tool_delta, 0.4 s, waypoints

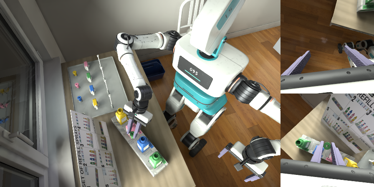R -60 892 365, -23 93 -30, -81 -1 59, 27. L 406 914 209, 0 100 0, -66 0 75, 128. Base. Camera 1168, -2 83 56, 100 2 0

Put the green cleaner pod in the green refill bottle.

R487355517508501482473 L500500500500500500500 B500500500
